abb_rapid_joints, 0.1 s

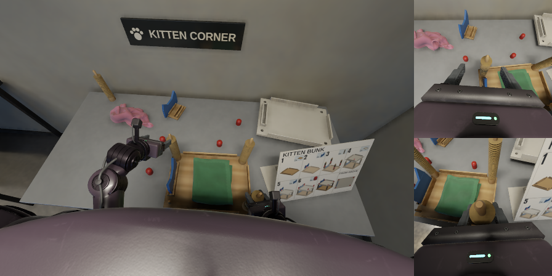R joints -35 53 -46 128 36 -29 22, 289 -157 217, 68 19 -71, 26 -96 0, 43. L joints -27 -9 16 129 -32 -55 8, 440 232 307, 70 -10 -71, -14 -99 0, 82. Torso joints 941. Base. Camera 120 6 877, 52 5 -85, 10 -100 0
T_ROB_R: MoveAbsJ [-35.1,53.3,-46.2,127.6,36.3,-29.4,22.0], vmax, fine, tool0;
T_ROB_R: g_MoveTo 43.4;
T_ROB_L: MoveAbsJ [-26.9,-9.1,15.8,129.4,-32.1,-55.1,7.5], vmax, fine, tool0;
T_ROB_L: g_MoveTo 82.2;
Set_torso [940.6];
Set_base [0.0,0.0,0.0];

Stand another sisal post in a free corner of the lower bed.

T_ROB_R: MoveAbsJ [-34.8,53.0,-46.2,127.2,36.0,-29.4,22.1], vmax, fine, tool0;
T_ROB_R: g_MoveTo 33.6;
